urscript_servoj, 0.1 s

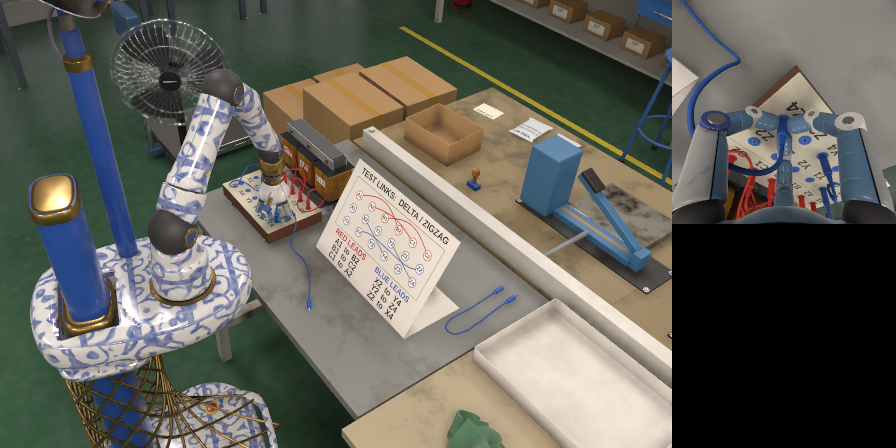R joints -44 38 0 115 -1 26 -79, 360 291 64, 1 0 -100, -57 82 -1, 12, tips 0 -15 132, 9 7 131, -14 9 132. Torso joints 585. Base. Camera 55 -1206 1359, 24 72 -65, 95 -30 1
servoj([-0.7713, 0.6633, 0.0044, 2.0094, -0.0252, 0.4562, -1.3780])
rq_move(233)
set_thumb([0.000, -0.015, 0.132])
set_index([0.009, 0.007, 0.131])
set_middle([-0.014, 0.009, 0.132])
set_torso([0.585])
set_base([0.000, 0.000, 0.0000])

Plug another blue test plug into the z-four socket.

servoj([-0.7683, 0.6086, 0.0085, 2.0115, -0.0279, 0.5095, -1.3757])
rq_move(205)
set_thumb([0.000, -0.022, 0.132])
set_index([0.018, 0.011, 0.133])
set_middle([-0.022, 0.013, 0.133])
set_base([0.000, 0.000, 0.0007])
